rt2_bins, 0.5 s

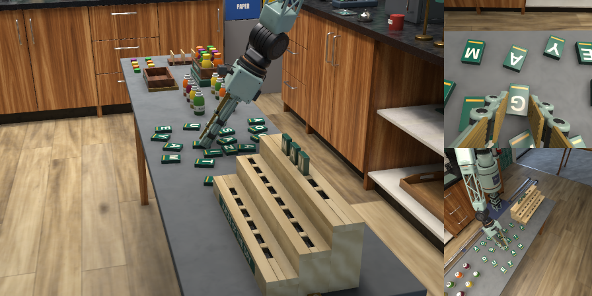R 737 -650 31, 52 -11 -85, -20 -98 0, 35. Camera 1034 858 642, -20 -90 -39, -97 23 -2

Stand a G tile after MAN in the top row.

0 129 140 156 122 136 126 219
